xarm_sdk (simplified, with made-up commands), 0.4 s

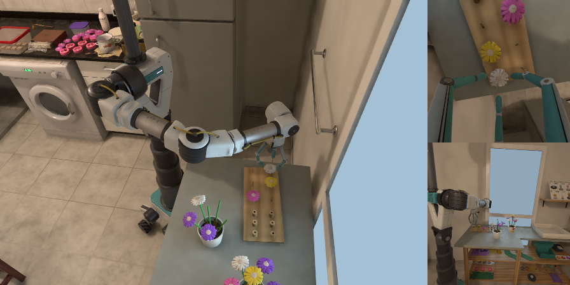R 517 206 88, 0 0 -100, -98 19 0, 66, tips 0 -40 200, 34 19 199, -34 20 200. Base. Camera 907 -568 1127, -47 50 -73, 76 65 -5
arm.set_servo_cartesian([517.3, 206.0, 87.8, -180.0, 0.0, -100.9])
arm.set_gripper_position(318)
arm.move_thumb(0.0, -39.5, 199.9)
arm.move_index(33.7, 19.3, 199.3)
arm.move_middle(-33.7, 19.8, 199.7)
base.move(0.0, 0.0, 0.0)

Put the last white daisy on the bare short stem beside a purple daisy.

arm.set_servo_cartesian([517.5, 206.0, 54.0, -179.9, 0.0, -100.9])
arm.set_gripper_position(319)
arm.move_index(33.7, 19.7, 199.3)
arm.move_middle(-34.0, 19.9, 199.8)
base.move(0.0, 0.1, 0.0)
